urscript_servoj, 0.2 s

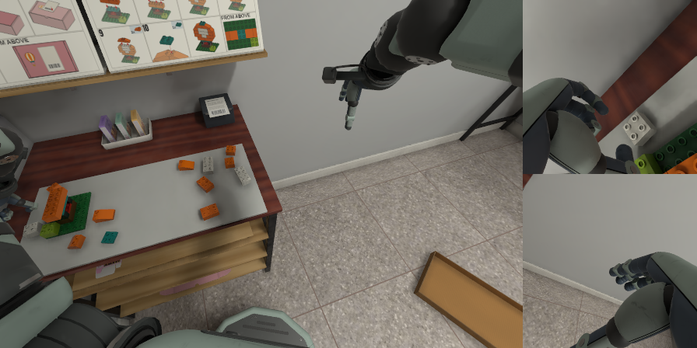R joints 154 14 41 96 46 -22 -11, 550 -114 1104, 0 0 -100, 100 0 0, 81, tips 13 -10 103, 18 89 104, 3 90 105, -11 90 102. L joints 142 38 -33 88 39 -25 51, 301 659 883, 3 -8 -100, 53 -84 8, 26, tips 14 -13 91, 14 -66 92, 5 -37 61, -8 -34 55. Torso joints 673. Base. Camera 128 13 1398, 60 8 -79, 14 -99 0
servoj([2.6792, 0.2443, 0.7227, 1.6683, 0.8105, -0.3810, -0.1932]) # right
rq_move(0) # right
set_thumb([0.013, -0.010, 0.103]) # right
set_index([0.018, 0.089, 0.104]) # right
set_middle([0.003, 0.090, 0.105]) # right
set_ring([-0.011, 0.090, 0.102]) # right
servoj([2.4750, 0.6679, -0.5836, 1.5326, 0.6775, -0.4279, 0.8895]) # left
rq_move(174) # left
set_thumb([0.014, -0.013, 0.091]) # left
set_index([0.014, -0.066, 0.092]) # left
set_middle([0.005, -0.037, 0.061]) # left
set_ring([-0.008, -0.034, 0.055]) # left
set_torso([0.673])
set_base([0.000, 0.000, 0.0000])

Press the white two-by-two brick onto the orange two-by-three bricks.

servoj([2.6802, 0.2485, 0.7213, 1.6712, 0.8098, -0.3794, -0.1946]) # right
servoj([2.4274, 0.7348, -0.5743, 1.4843, 0.6504, -0.4103, 0.9008]) # left
rq_move(173) # left
set_thumb([0.013, -0.013, 0.091]) # left
set_index([0.013, -0.066, 0.091]) # left
set_middle([0.005, -0.037, 0.062]) # left
set_base([0.000, 0.000, -0.0002])
